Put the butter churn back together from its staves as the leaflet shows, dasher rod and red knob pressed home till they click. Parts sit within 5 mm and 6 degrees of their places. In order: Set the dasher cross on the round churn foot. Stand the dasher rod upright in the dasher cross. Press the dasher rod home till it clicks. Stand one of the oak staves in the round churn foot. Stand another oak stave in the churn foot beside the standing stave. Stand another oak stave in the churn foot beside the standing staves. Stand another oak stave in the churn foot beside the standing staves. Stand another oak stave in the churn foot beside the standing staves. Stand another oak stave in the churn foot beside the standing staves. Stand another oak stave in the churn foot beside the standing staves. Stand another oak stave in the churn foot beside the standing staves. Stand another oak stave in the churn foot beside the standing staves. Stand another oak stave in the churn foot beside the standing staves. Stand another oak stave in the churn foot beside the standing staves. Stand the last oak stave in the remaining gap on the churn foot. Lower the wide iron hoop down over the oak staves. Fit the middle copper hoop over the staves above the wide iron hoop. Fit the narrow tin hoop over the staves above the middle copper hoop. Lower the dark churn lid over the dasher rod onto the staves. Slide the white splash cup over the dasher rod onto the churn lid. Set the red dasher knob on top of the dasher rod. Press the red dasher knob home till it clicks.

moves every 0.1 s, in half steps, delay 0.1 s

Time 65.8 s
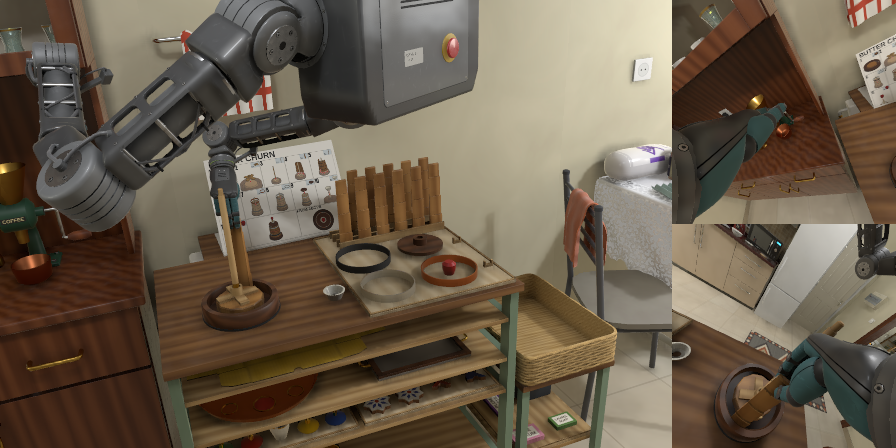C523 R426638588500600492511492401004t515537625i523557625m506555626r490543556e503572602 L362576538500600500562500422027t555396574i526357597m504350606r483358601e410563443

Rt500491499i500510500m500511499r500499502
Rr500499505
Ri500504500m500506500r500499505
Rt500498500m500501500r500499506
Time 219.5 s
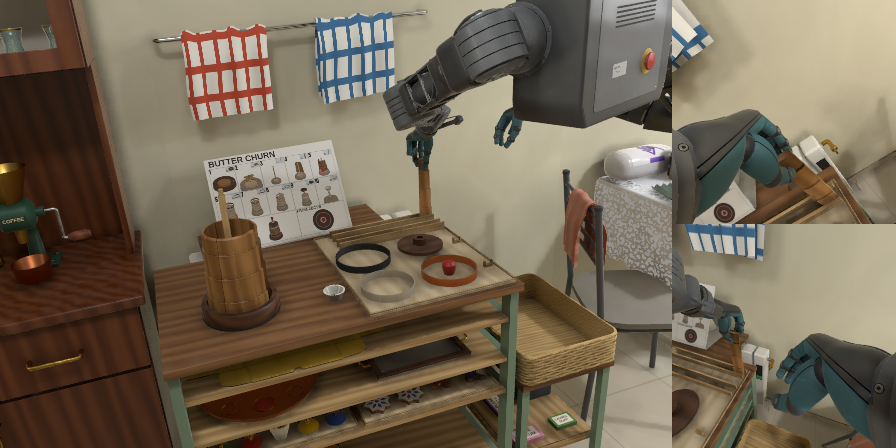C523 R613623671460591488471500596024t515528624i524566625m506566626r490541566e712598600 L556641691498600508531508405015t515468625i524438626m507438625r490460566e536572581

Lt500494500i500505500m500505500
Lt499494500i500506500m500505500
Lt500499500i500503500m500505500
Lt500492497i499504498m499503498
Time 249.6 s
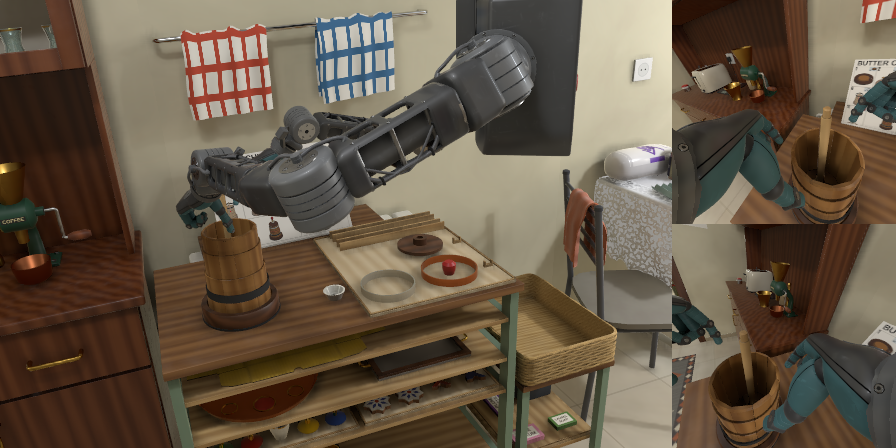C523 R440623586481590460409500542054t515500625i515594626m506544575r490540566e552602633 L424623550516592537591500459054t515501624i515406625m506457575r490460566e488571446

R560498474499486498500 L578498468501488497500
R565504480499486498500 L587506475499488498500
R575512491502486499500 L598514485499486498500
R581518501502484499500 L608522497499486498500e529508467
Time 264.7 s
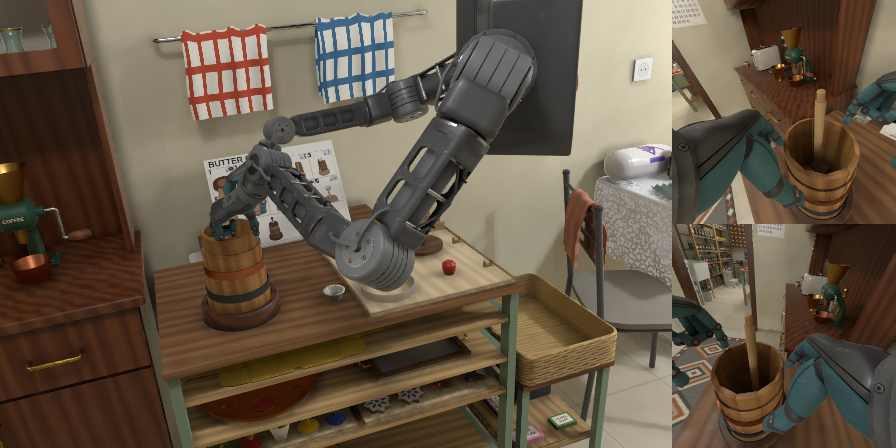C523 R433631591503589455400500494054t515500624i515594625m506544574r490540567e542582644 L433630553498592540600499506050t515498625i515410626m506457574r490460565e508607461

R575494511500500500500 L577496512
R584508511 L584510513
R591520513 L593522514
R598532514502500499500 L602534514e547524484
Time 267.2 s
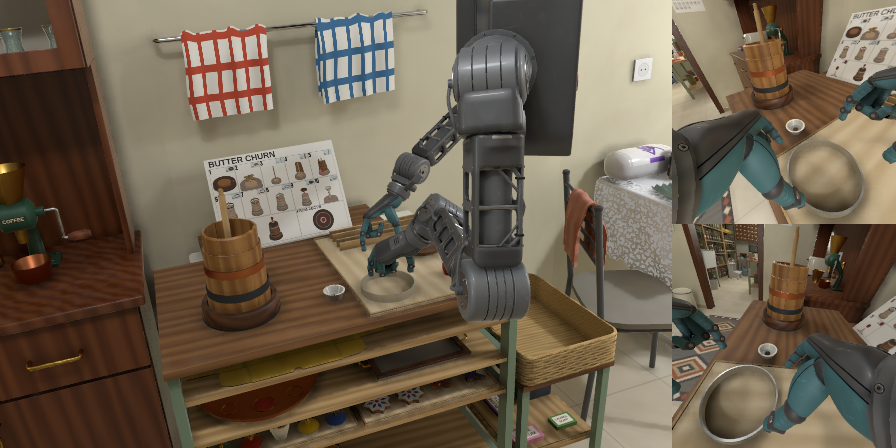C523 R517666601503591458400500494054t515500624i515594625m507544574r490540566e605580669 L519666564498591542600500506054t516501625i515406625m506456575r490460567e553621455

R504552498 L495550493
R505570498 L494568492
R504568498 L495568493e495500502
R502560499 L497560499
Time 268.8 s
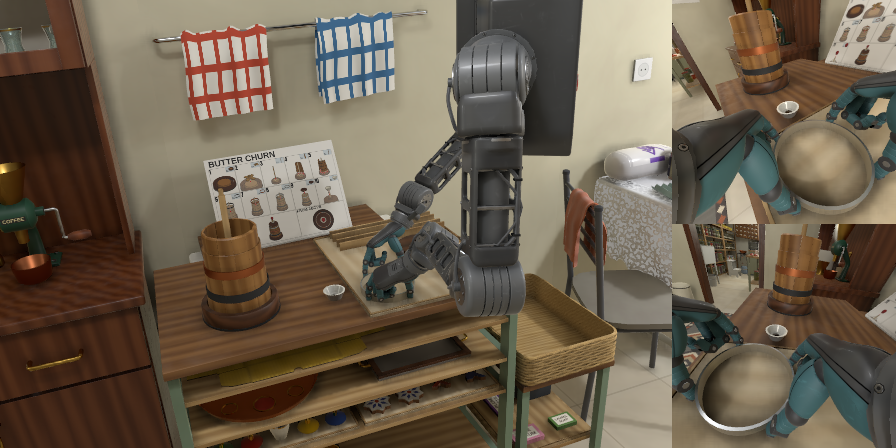C523 R518685596502591459400500494059t510497624i512598624m507544574r490540566e604593661 L518684568498591542600500506059t508504623i513402625m506456575r490460567e553623461

Rt508505501 Lt513494502i503506502
Rt505505501i502495501m500500499r500500499 Lt514493502i503507502
R503490488m500500497r500500498 L500488509t511493502i503505501r500500499
R501470488r500500498 L500468511t506493501i501504501m500500498r500500498
R494446487m500500498r500500498 L491444510t504494501m500500497r500500497e490498498
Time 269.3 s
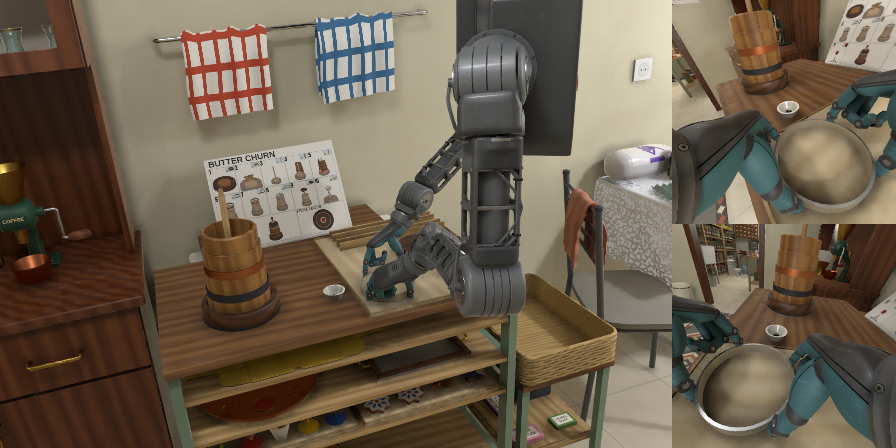C523 R518684596502591459400500494059t509498623i513598625m507544574r490540565e604593661 L518684568498591541600500506059t511504624i514402625m506456575r490460567e553623461

R484428488 L480426509t504494501m500500497e482498495
R465420485 L462418503t506495501m500500498r500500498
R449420483 L446418502
R437422482 L435420500
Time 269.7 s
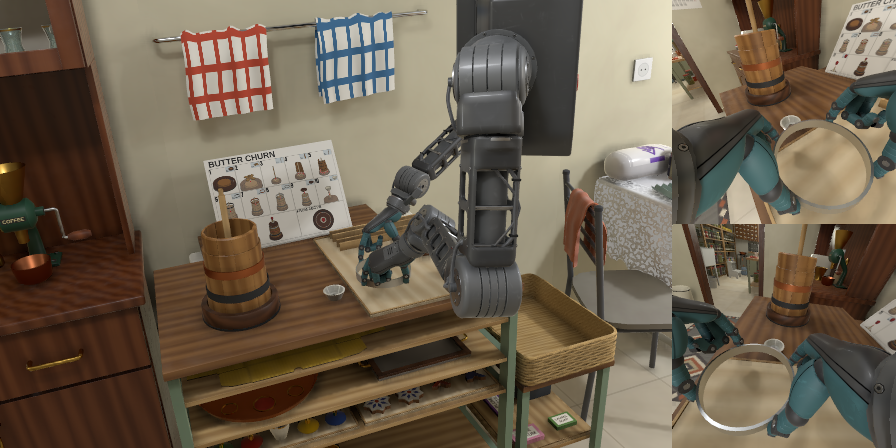C523 R515672595502591459400500495058t509498623i512598624m507544571r490540563e604589665 L514672568498591542600500506059t508504623i513402625m506456571r490460563e550622459

R433422481 L429420498
R434422479e450492505 L429422498e453494503
R434424479t508504502m500500499 L432422499e450492506
R435424481 L430420500
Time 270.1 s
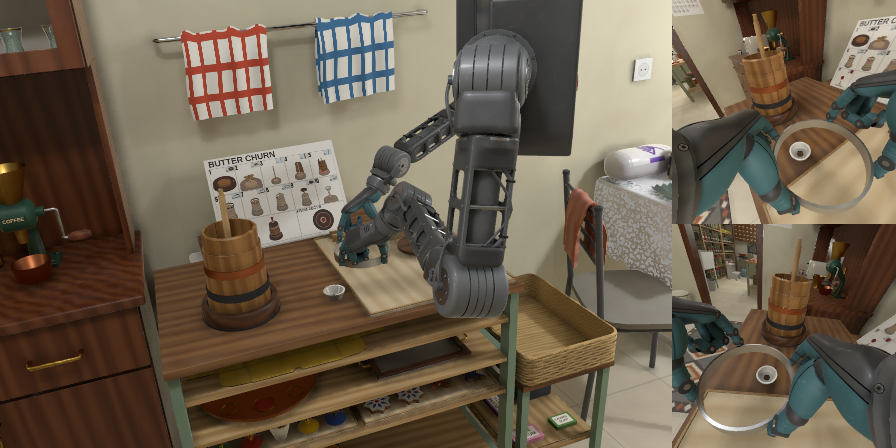C523 R501657594502591459400500495058t509498623i512598624m507544571r490540563e595587666 L501657566498591542600500506059t508503623i513402625m506456571r490460563e543621458

R435422481 L429420498t509495502m500500499
R437422480 L431420497
R434424479 L432420499
R435424481 L432420499e448488521
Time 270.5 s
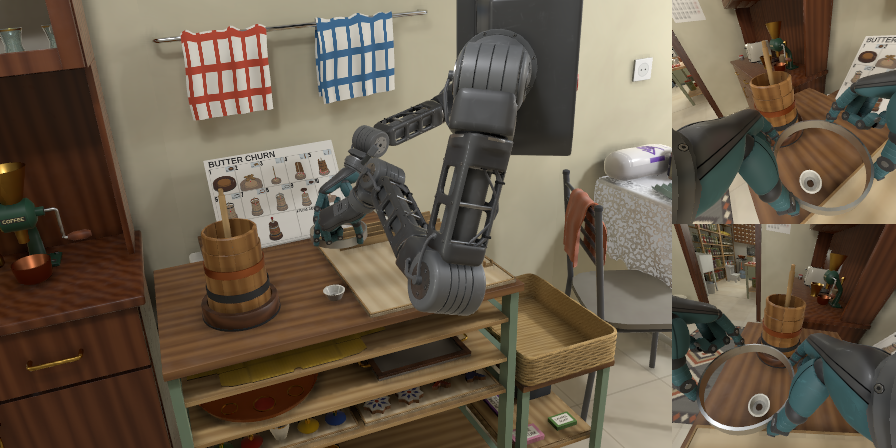C523 R488642592502591459400500495058t509498624i512598624m507544570r490540563e585585666 L488642565498591542600500505060t507504623i513402625m506456570r490460563e534619460

R435422481 L430420500e444486522
R434422479 L429420498e445484524
R434422479 L431422497e448482527
R434424479 L431422497e448478527
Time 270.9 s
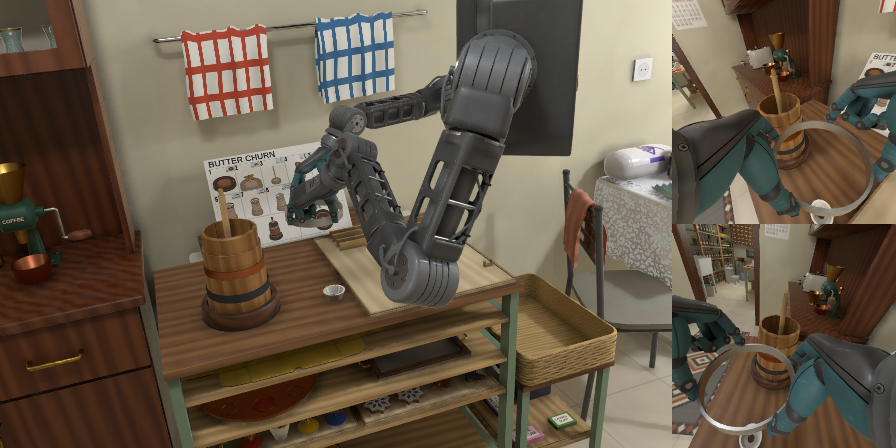C523 R474627591502591459400500495058t509498624i512598624m507544570r490540563e573584664 L474627563498591542600500505060t506505623i513402625m506456570r490460563e524617463

R434424479 L432422499e447476528
R431428478 L428424499
R427432477 L425430498
R422438477 L420438496
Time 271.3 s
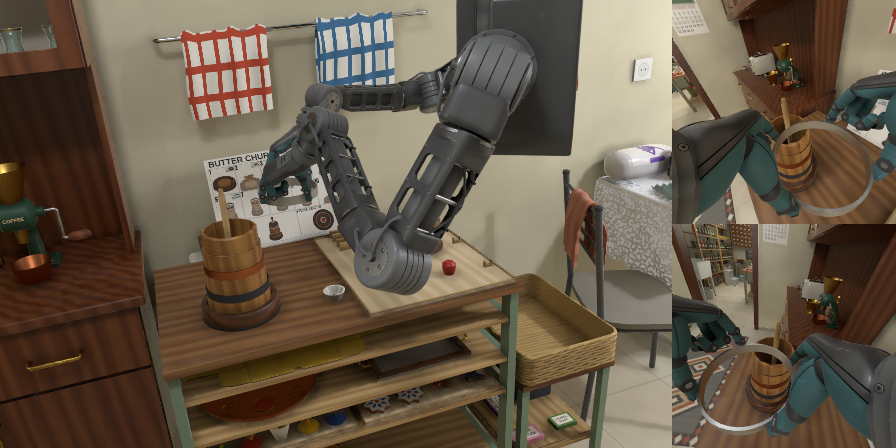C523 R461612589502591459400500495058t509498624i512599624m507544570r490540563e560581660 L461612562498591541600500505060t506505623i513402625m506456570r490460563e514612468

R420444476 L415444496
R417454475 L413452496
R418464477 L415462496
R422478477e439472450 L420474496503498501500
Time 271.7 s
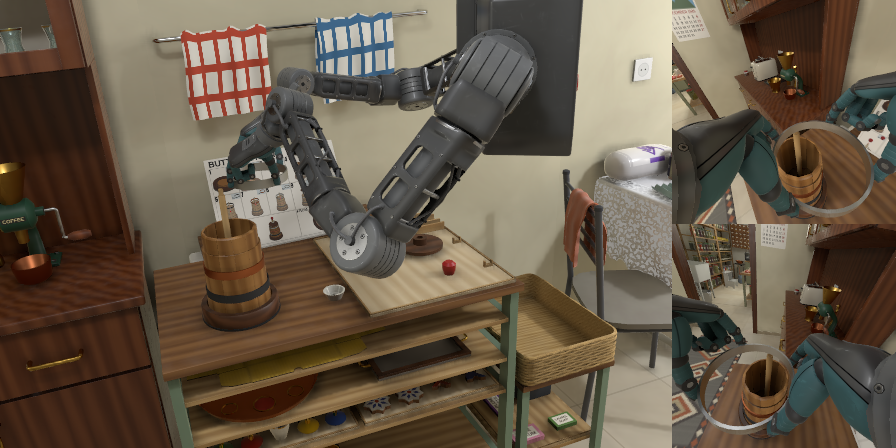C523 R444601587502591458400500495058t509498624i512599624m507544570r490540563e545576651 L444601560498591541600500505061t506505623i513402625m506456570r490460563e505606472

R429490477 L427488497
R440508478 L438508499
R454530481 L452530501
R473556483 L469554503e506506493
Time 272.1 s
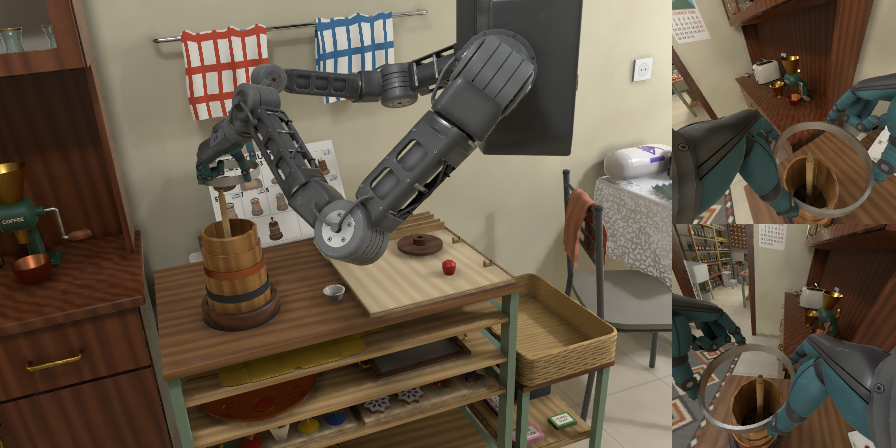C523 R431599585503591458400500495058t509498624i512599624m507544570r490540563e535572642 L430598558498591542600500505061t506505623i513402625m506456570r490460563e499601474

R487580486 L485578506
R498590486t506503500 L496590506
R503590486 L503590507
R501576487 L501576508
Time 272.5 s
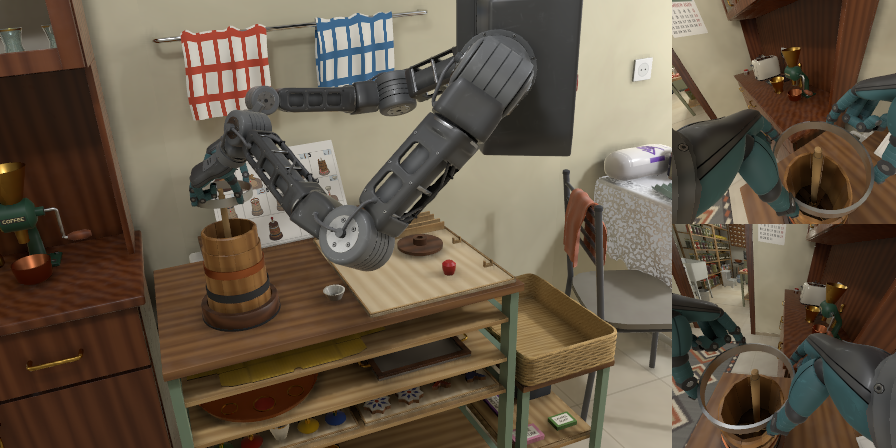C523 R425611585502591458400500495059t510498624i512599624m507544570r490540563e533576637 L425610557498591542600500505061t506506623i513402625m506456570r490460563e502604472

R501560488 L501558508
R501538488 L501536508
hold
R501504488 L500502509
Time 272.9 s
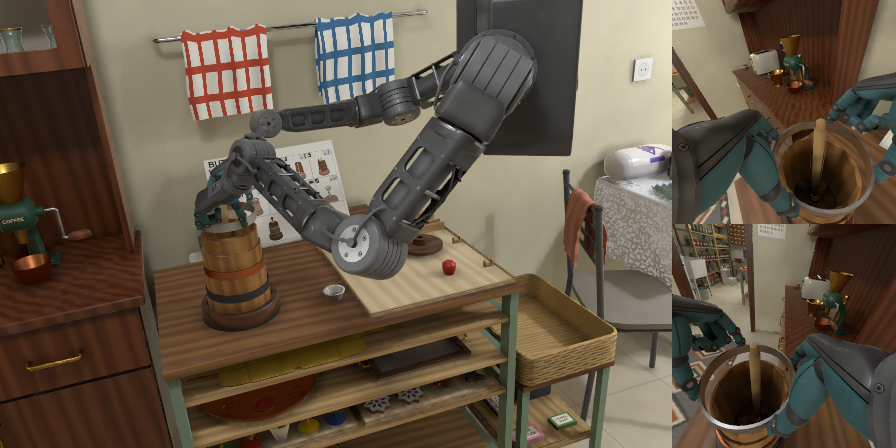C523 R425625585502591458400500495059t509498623i512599624m507544570r490540563e534581634 L425625557498591542600500506061t506506623i513402625m506456570r490460563e507607471

hold
hold
Ri503494502m500500501 L501496508
Rt506502501
hold
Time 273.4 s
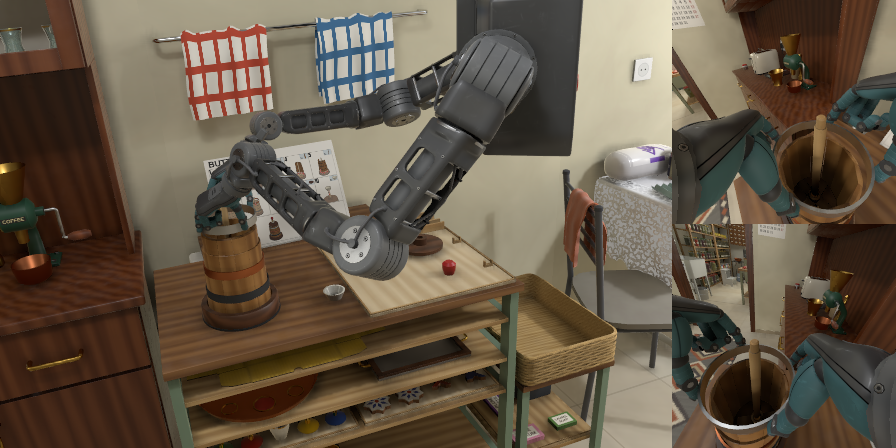C523 R425626585502591458400500495059t509498623i512600624m507544571r490540563e535582634 L425626557498591542600500506061t506506623i513402625m506456570r490460563e507608471

Rt506503501i503493502
hold
Rm500500499
R501500488
R501510488497498499500 L500506509500500500500
R502520490495498498500 L500516511
R502526490 L500522511500500500500
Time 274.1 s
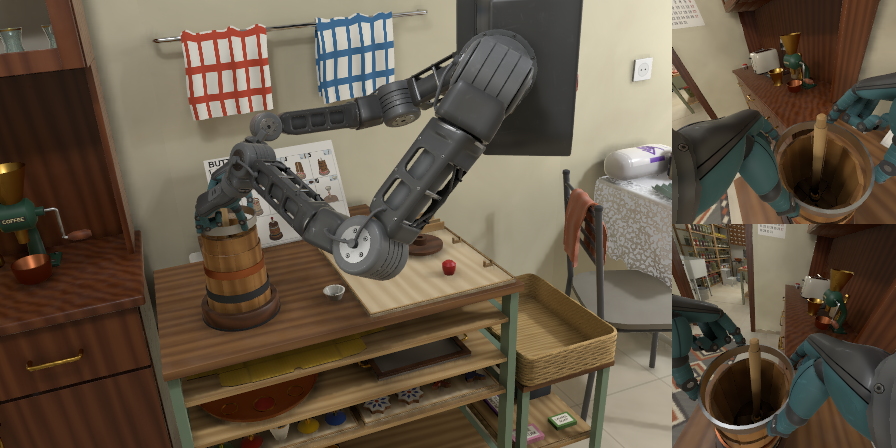C523 R425627585502591458400500495059t509498623i512600624m507544570r490540563e535582634 L425627557498591541600500506061t506506623i513403625m506456570r490460563e507608471

R502526490 L502522510500500500500
R501530488 L501526508
R501532488 L501528508
R501528487e498504490 L501528508
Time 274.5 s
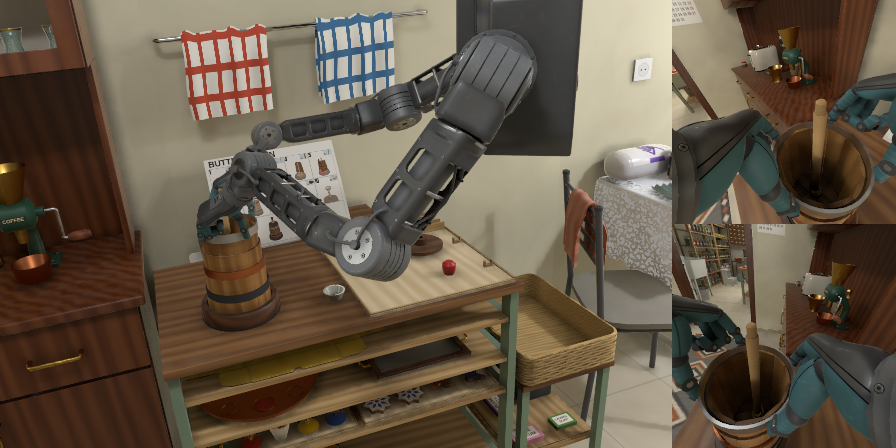C523 R425633585503590457400501495059t509498623i512600624m507544570r490540563e535584632 L425632558499592540600499505061t506506623i513402625m506456570r490460563e508608471

R501522488 L501522508
R501518488 L500518509
R501518488 L500514509e501500502
R501516487 L501514506e500498500
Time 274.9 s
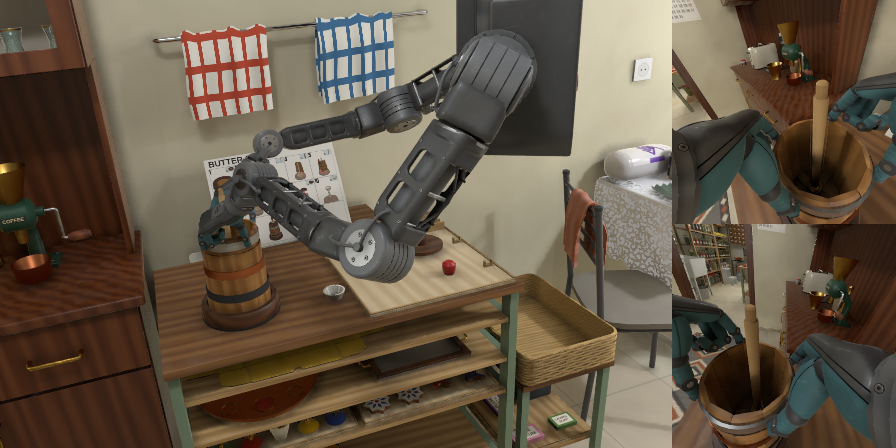C523 R425638585503590457400501495059t509498623i512600624m507544570r490540563e535585631 L425638558499592540600499505061t506506623i513402625m506456570r490460563e509610472

R501514487 L499512507
R501510488 L501508508
L502502510
hold
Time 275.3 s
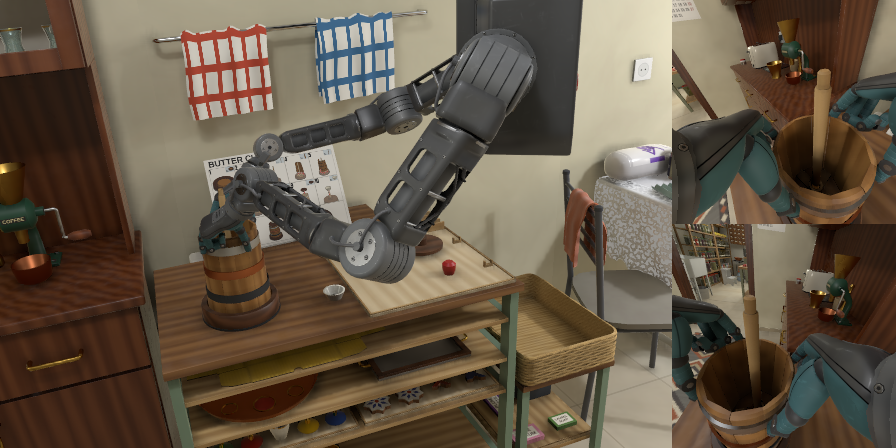C523 R425640585503590457400500495059t510498623i512599624m507544570r490540563e535585629 L425640558498592540600499505061t506506623i513402625m506456570r490460563e509609471

hold
R502504499t503502501i502496501 L502500499t505496501i500502500
R501504508t499500500i500499500 L504500489t500499500i500500501
R501504517t499498500i499503500 L503502481t500502500i500498500
R501502522t499495499i499505499 L501500478t498504500i500497500
R499500518t501494500i501502500m500500501r500500501 L502500484t503503501i501499500m500500502r500500501
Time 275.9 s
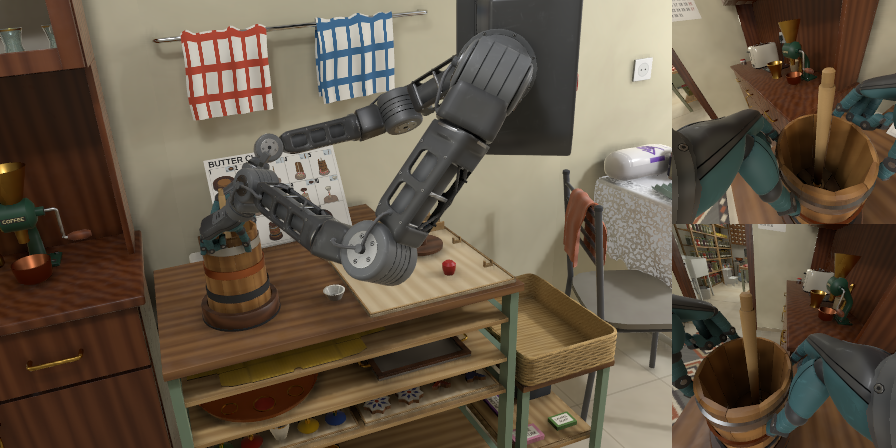C523 R425641586503590456400501494059t510498624i512599624m507544570r490540563e535586630 L425640556498591541600499505061t507505623i513401626m506456570r490460563e510610469

Rt503497501i502498501m500500503r500500502 Lt506500501m500500503r500500502
Rt504500501i502500500r500500502 L499500498t506498501m500500503r500500503
Rt504501501i502500500m500500502r500500502 Lt505498501i501499500m500500502
Rm500500501
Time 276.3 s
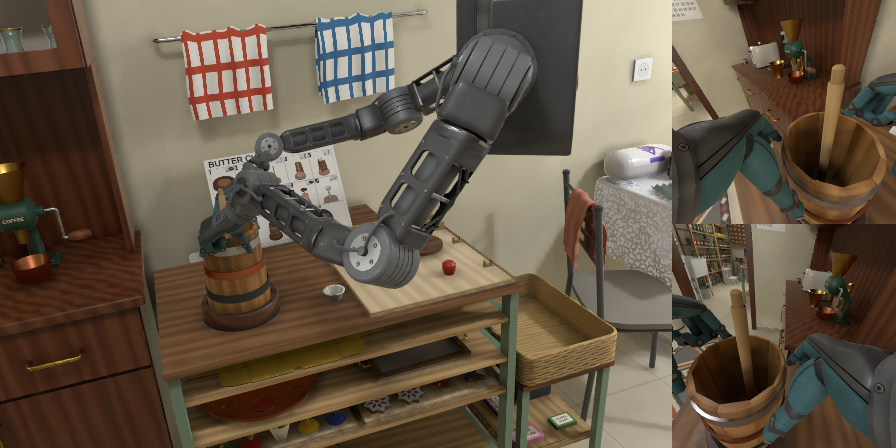C523 R425641588503590456400501494065t512492624i513600625m507544573r490540564e535585630 L425640554498591541600499505064t512508624i514400625m506456573r490460565e511610467

R500486500t502505500i501499499m500500501r500500501 L500488500t502495500i501503500m500500501
R500462500t501504500i500501499 L500466500i500503500
R503442503500502500500t500504500i500502499 L503444497t501496500i500504500
R512434508502504499500t500503500 L507436490496504502500t500497501i500503501
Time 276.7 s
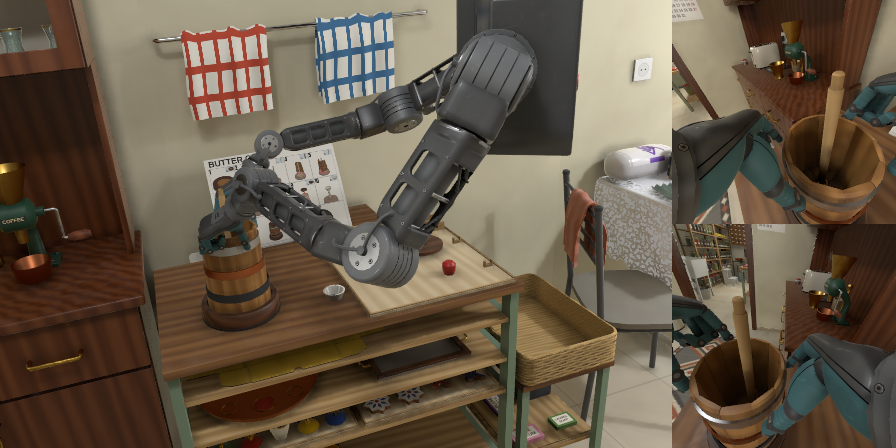C523 R425638588503590456400501494057t515497625i515594627m507544574r490540566e535585631 L425637553498591541600500506058t515503624i515403626m506457574r490460566e510609467

R532448514504510500500i500504498 L522446471492510501500t500484501i500516501m500500498r500500498
R559474524506518499500t500499500i500507498 L537466449486520502500t500495500i500504500m500500499r499500500
R587502534508526499500t500509501i500497501m500500499r500500499 L555482426479528503500t501484500i501514500m500500498r500500498
R605516541510530498500t500501500i500504499m500500501r500500501e587512580 L565490410474534505500t500508499i500492499m500500501r500500501e519472393
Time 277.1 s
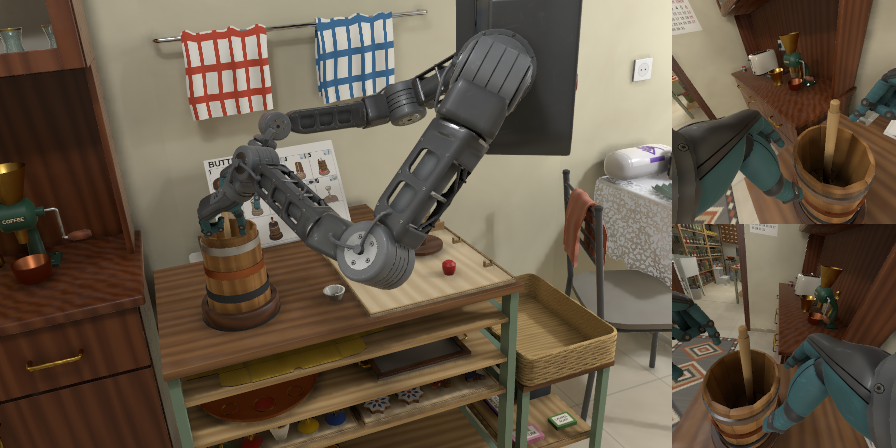C523 R431628591500591459400500502055t515499625i515594627m507544574r490540566e541583641 L429626548499593536600501499042t515492625i515414627m506456573r490460565e509607461

R614524546512534497500t500499499i500504498m500500501r500500501 L571490403472536506500e526460384
R617532547511536495500t500496499i500504498 L574492400472536506500e531450382
R619538546511536495500i500499499 L573492403474536505500r500500501
R619542548511536495500t500511501i500490502m500500499r500500498 L568492407476534504500t500502500
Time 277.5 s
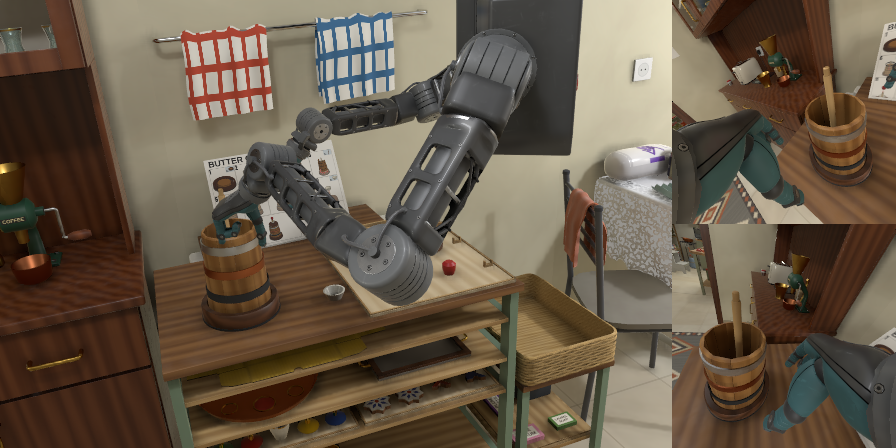C523 R453632600492594467403501525055t515500624i515597626m507544575r490540567e560586656 L443625529501598518597503475052t515499625i515407626m506456574r490460566e514600439

R618542549513536494500t500499500i500498500m499500500r500500499 L556492423477530503500
R616542550512536493500t500497500 L544494441483522501500
R616542550511536491500r500500501 L526496465489514500500
R618544549511536491500 L512498484
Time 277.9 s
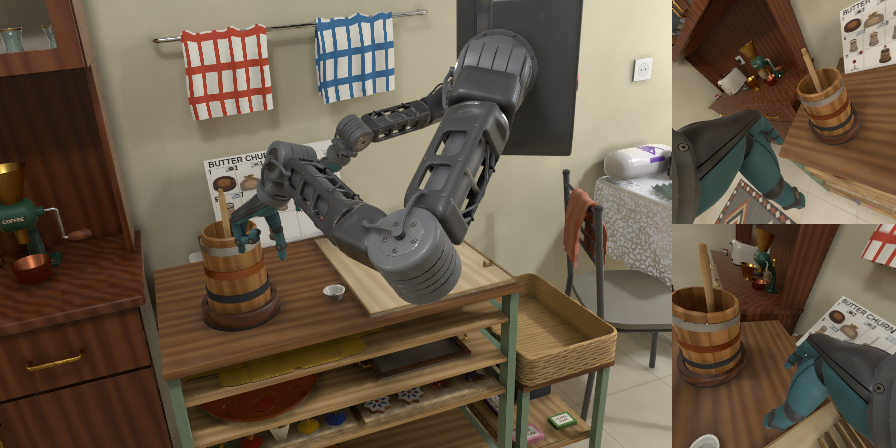C523 R477640610488597477412501548052t515501625i515593626m506544574r490540565e579588663 L455623512500600502589501455054t515501625i515406626m506456574r490460566e520587421

R618544549511536491500m501500500e570484520
R616544550509536490500e565478519
R616542550509536490500e561478515
R616542550509536490500e558478512
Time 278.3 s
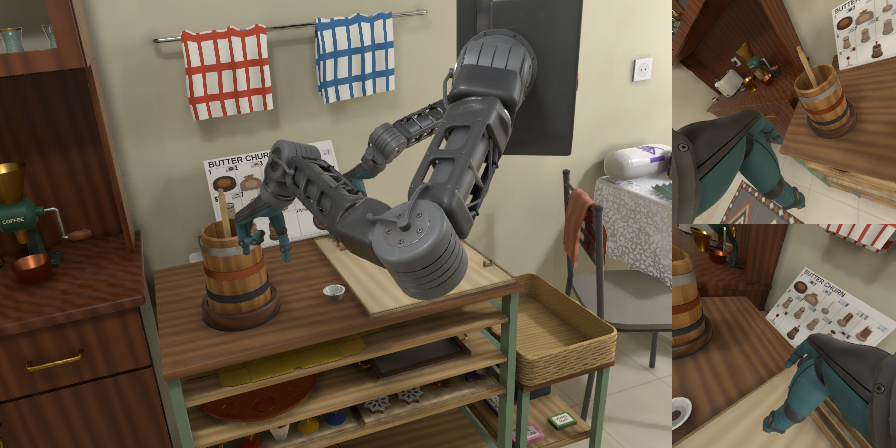C523 R501649620489598486427502569055t515499625i515594625m506544574r490540566e594585667 L457623510500600500588500452054t515501625i515406626m506456574r490460566e521585419

R617542547510536487500e552476510
R616542550510538487500e548474510
R612540547509536490500
R608540547509534490500
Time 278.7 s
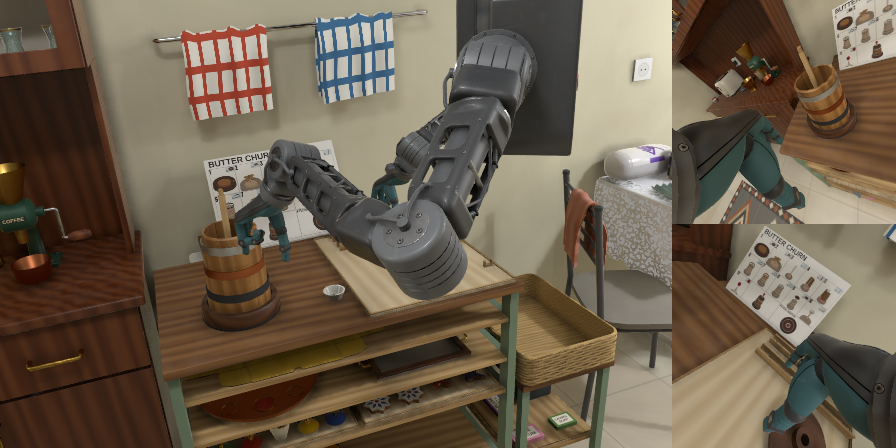C523 R525657630494600494447502585055t515499625i515594625m507544574r490540566e605580669 L456623510500600500588500452054t515501625i515406626m506456574r490460566e521585419

R591534539507528490500
R569526529506522493500
R543514518503514497500
R519506509501506497500
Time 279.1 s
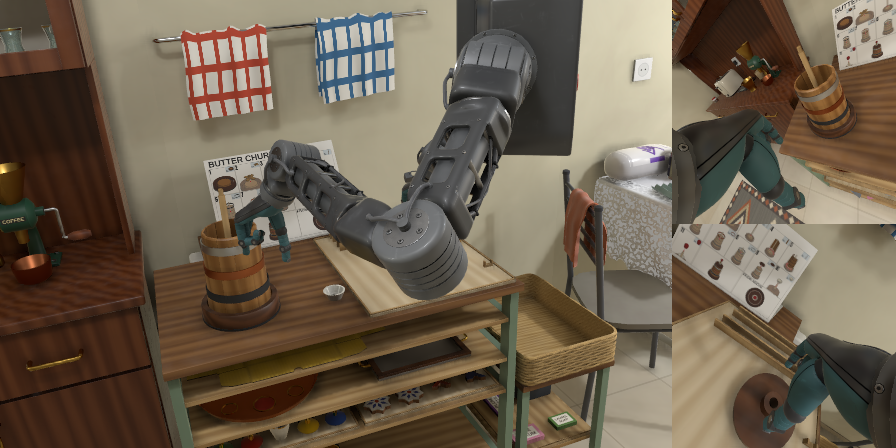C523 R542663637498600499464500593055t515499625i515594625m507544574r490540566e612575670 L456623510500600500588500452054t515501625i515406626m506456574r490460566e521585419

hold
hold
hold
Rt500499500i501502500m499500504
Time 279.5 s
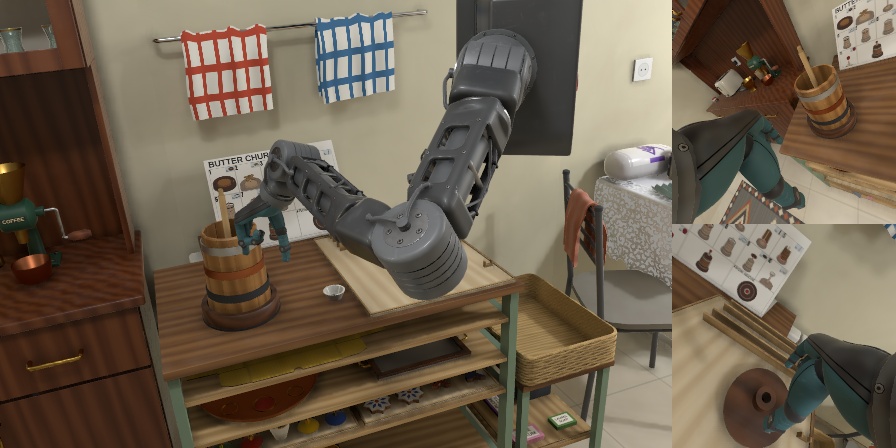C523 R546665639500600500468500595055t515499625i515594625m507544574r490540566e613575670 L456623510500600500588500452054t515501625i515406626m506456574r490460566e521585419

Rt500495500i504506500m499505522
Rt500492499i506508499m498528543
Rt500491498i506508499m498551542
Ri505506499m500548525
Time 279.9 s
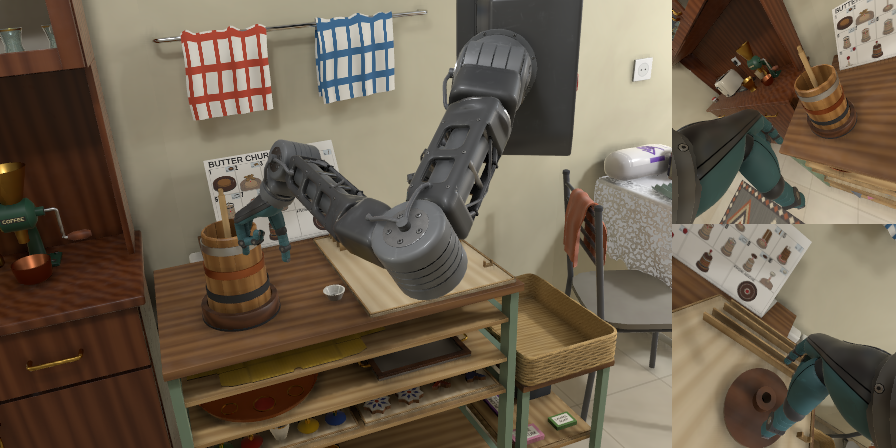C523 R546665639500600500468500595072t515493624i520601625m503559611r490540566e613575670 L456623510500600500588500452054t515501625i515406626m506456574r490460566e521585419

Rt500496499m503533506
Rm502517500
hold
hold
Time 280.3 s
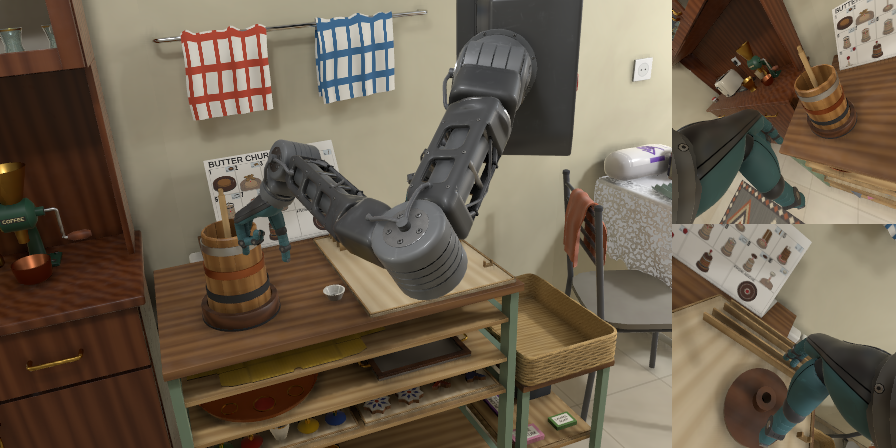C523 R546665639500600500468500595096t515487623i524606624m506604625r490540566e613575670 L456623510500600500588500452054t515501625i515406626m506456574r490460566e521585419

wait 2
Rt500514501i500489501m500491500
R500504500t500517501i500485501m500487500
R502526499t500515501i500487500m500487500
R504550500t500506500i500489500m500487500
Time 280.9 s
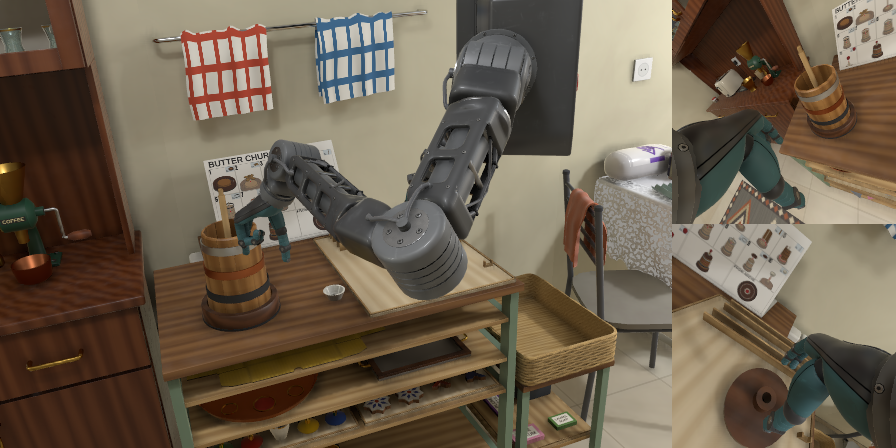C523 R546665639500600500468500595078t515502624i524593625m506595625r490540566e613575670 L456623510500600500588500452054t515501625i515406626m506456574r490460566e521585419

R505562498t500506500i500495500m500495500
R502558499i500496500m500495500
R502548499t500506500i500498500r500500499
R501536502t501515499i500492500m500492499r500500497
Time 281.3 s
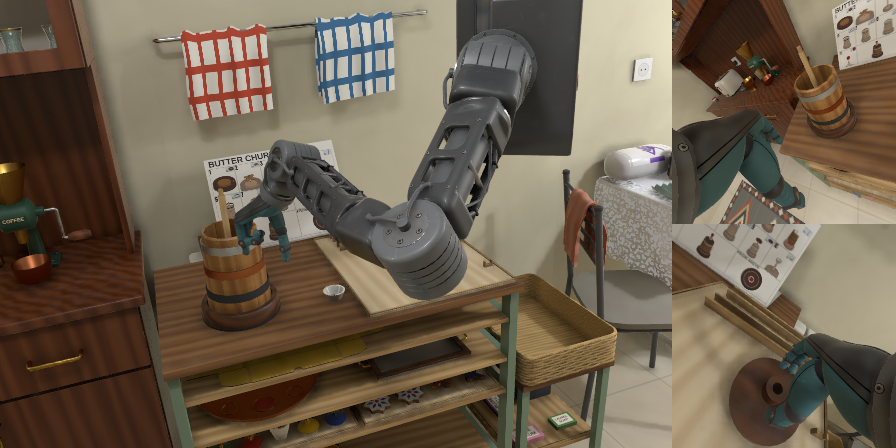C523 R546677639500600500468500595062t515509624i524585625m506586625r490540566e612581668 L456623510500600500588500452054t515501625i515406626m506456574r490460566e521585419

R500520500t500500501i500499500m500499500r500499500
Rt500496500i500502500r500500501
hold
hold
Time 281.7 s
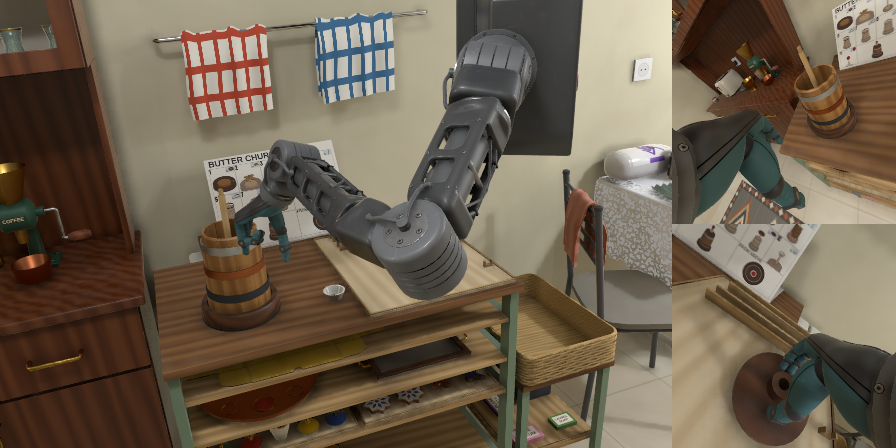C523 R547681639500600500468500595056t515512625i524583625m506584625r490540566e612584666 L456623510500600500588500452054t515501625i515406626m506456574r490460566e521585419

hold
Rt500506500i500495500m500495500
hold
Ri500495500m500495500
Rt500504500i500495500m500495500
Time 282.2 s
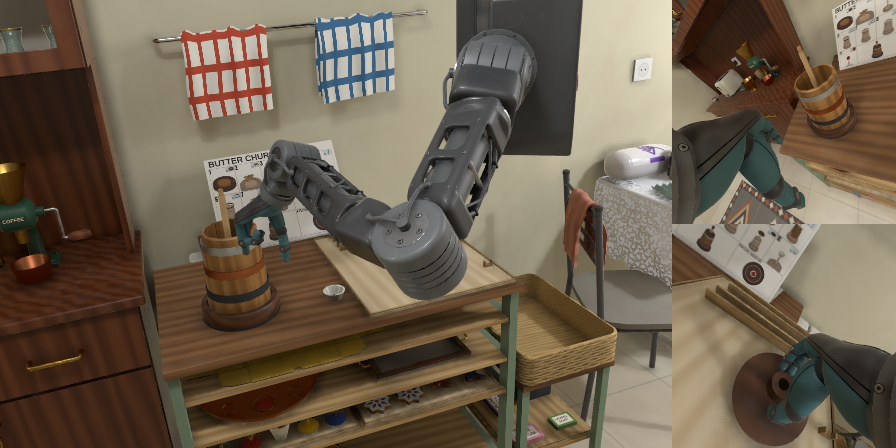C523 R547680639500600500468500595052t515514624i524581625m506581625r490540566e612584666 L456623510500600500588500452054t515501625i515406626m506456574r490460566e521585419

Rt500504500i500495500m500495500
Ri500495500m500495500
Rt500503500i500495500m500496500
Rt500504500i500495500m500496500
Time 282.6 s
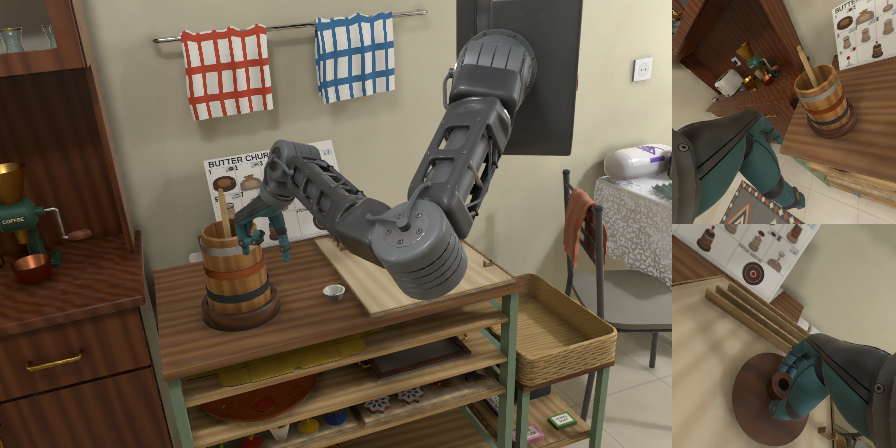C523 R547680639500600500468500595042t515518624i524575625m506575625r490540566e612584666 L456623510500600500588500452054t515501625i515406626m506456574r490460566e521585419

Ri500495500m500496500
Rt500504500i500500499m500496500
Ri500497499m500499499
Rt501512498i499493499m500496499r500500498
Rt501520495i499489498m500492497r500500497
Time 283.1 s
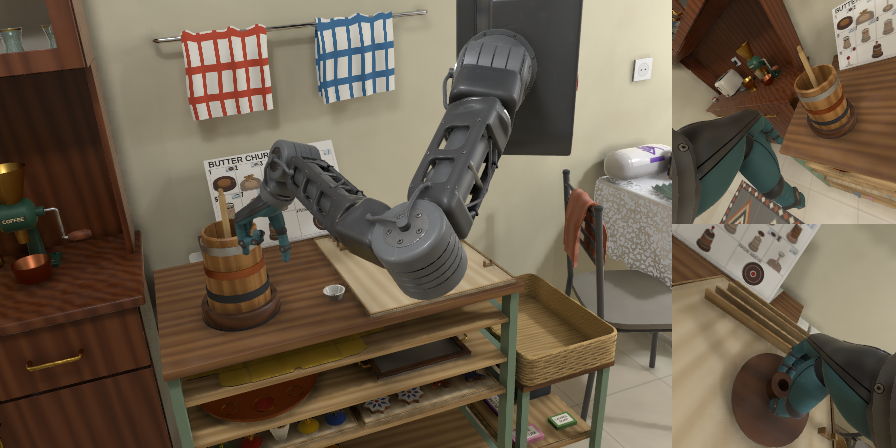C523 R547680639500600500468500595036t515521625i524572625m506571625r490540566e612584666 L456623510500600500588500452054t515501625i515406626m506456574r490460566e521585419

Rt501519495m500491497r500500497
R500486500t501520495i499488497m500490497r500500497
R497464499r500500497
R484440494500496500500t502515496i498490498m500493498r500500497e494474516
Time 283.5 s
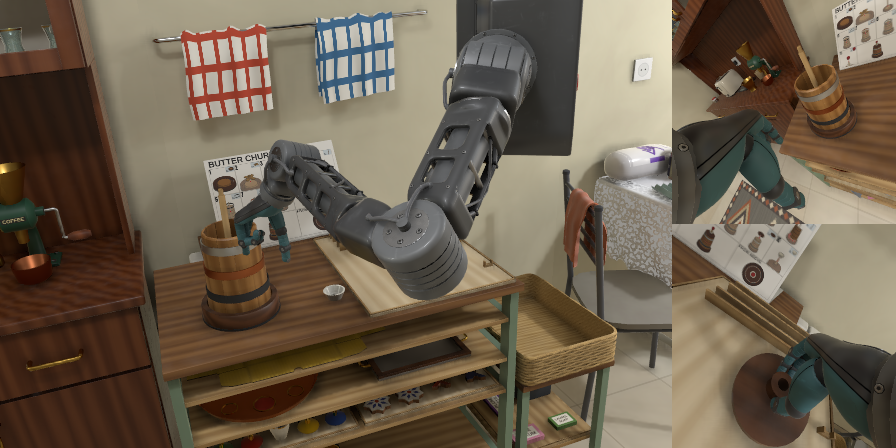C523 R547679639500600500468500595033t515523624i525571625m506570625r490540562e612583666 L456623510500600500588500452054t515501625i515406626m506456574r490460566e521585419

R463428486500490500500r500501497e484480514
R434424474500484500500t502518496i498489498m500492498r500501497e475496507
R412428464500478500500t502521495i498488497m500491497r500501497e464514498
R400432456500474500500t502523494i498487497m500490497r500501498e451526493
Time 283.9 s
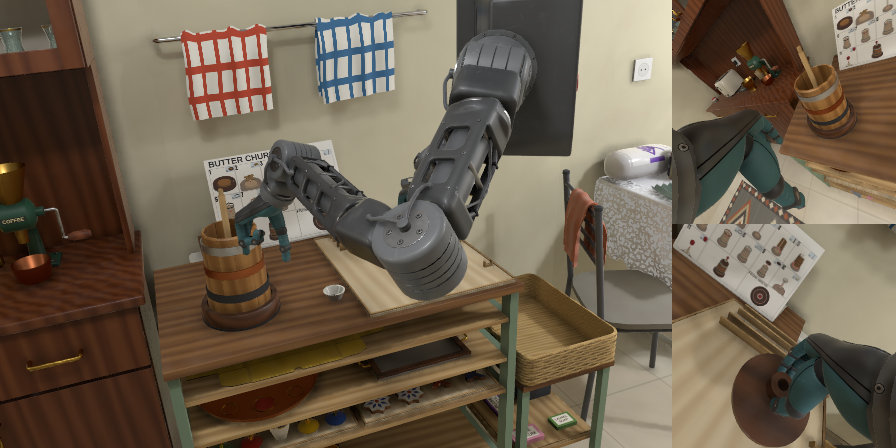C523 R537665635500600500461500592033t515522624i524570626m506570625r490541558e610580669 L456623510500600500588500452054t515501625i515406626m506456574r490460566e521585419

R396434456500472500500
R396434456500472500500r500501499
R396434456500472500500
R396432456500474500500
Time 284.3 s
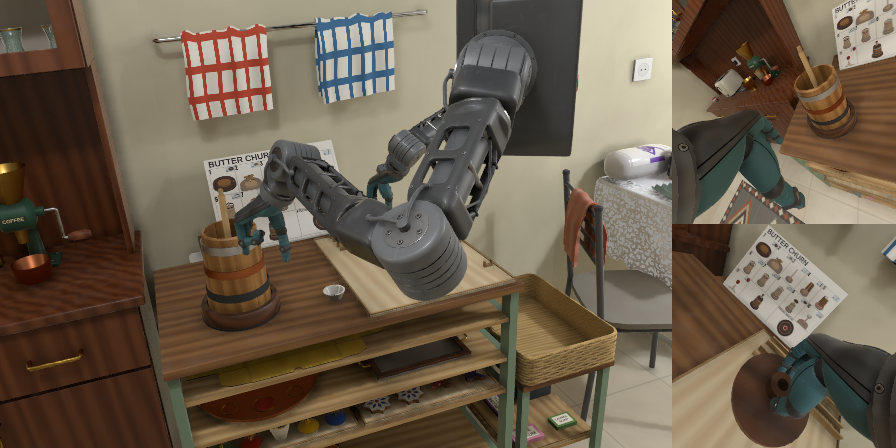C523 R517651627500600500444500583033t515523624i524570626m506570625r490543556e599585667 L456623510500600500588500452054t515501625i515406626m506456574r490460566e521585419

R396432456498474501500
R394432457498472501500e417508480
R396434458500472500500e413502477
R396434458501472502500e412498473
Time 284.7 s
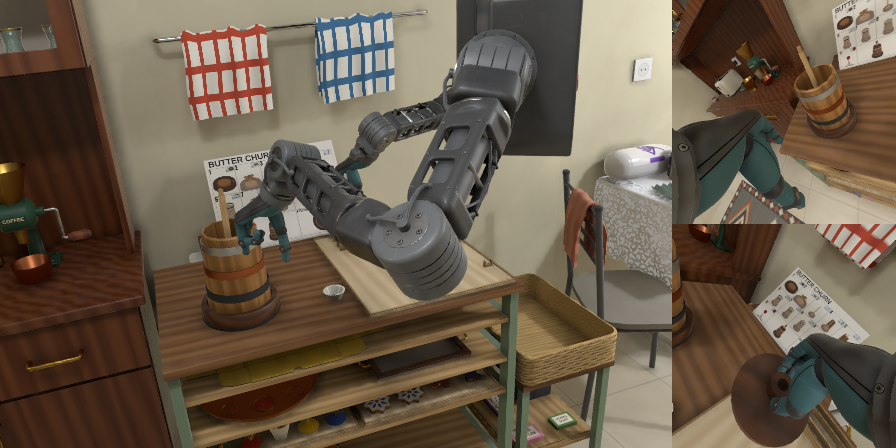C523 R495638618500600500429500571033t515523624i524570626m506570625r490543556e583590663 L456623510500600500588500452054t515501625i515406626m506456574r490460566e521585419

R397434455498472501500e415496470
R396432456498472501500e412488469
R396432456500474500500e412482464
R396434458501474502500e415478461
